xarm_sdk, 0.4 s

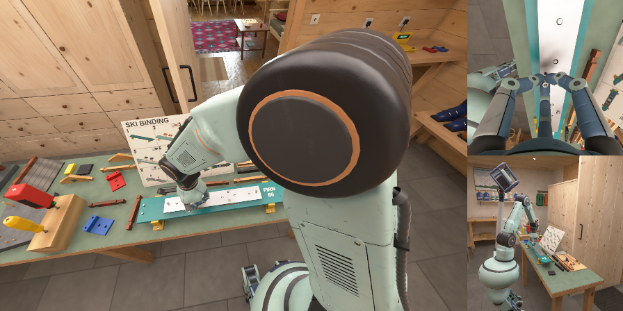R 303 296 96, 0 0 -100, 87 -50 0, 2, tips 0 -10 145, 8 4 145, -7 4 145. Base. Head -9 52. Camera 46 198 678, 61 -9 -78, -15 -99 0
arm.set_servo_cartesian([303.0, 296.3, 96.4, -179.8, 0.1, 60.2])
arm.set_gripper_position(11)
arm.move_thumb(0.0, -9.5, 145.2)
arm.move_index(8.4, 4.1, 145.1)
arm.move_middle(-6.8, 3.9, 144.9)
base.move(0.0, 0.0, 0.0)
head.move(-8.6, 51.6)

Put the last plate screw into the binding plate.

arm.set_servo_cartesian([303.2, 296.6, 94.7, -179.8, 0.1, 60.2])
arm.set_gripper_position(0)
arm.move_thumb(0.0, -8.0, 144.6)
arm.move_index(5.2, 2.4, 143.4)
arm.move_middle(-3.2, 2.1, 143.0)
base.move(0.2, 0.1, 0.0)
